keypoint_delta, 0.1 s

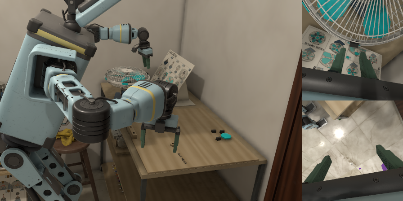R 66 563 969, -1 100 1, 99 1 -16, 104. L 10 542 1936, 18 98 10, -49 0 87, 32. Base. Camera 754, 3 37 93, 100 -7 0

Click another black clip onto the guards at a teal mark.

R500500500 L502478483494501500499501503 B500500500
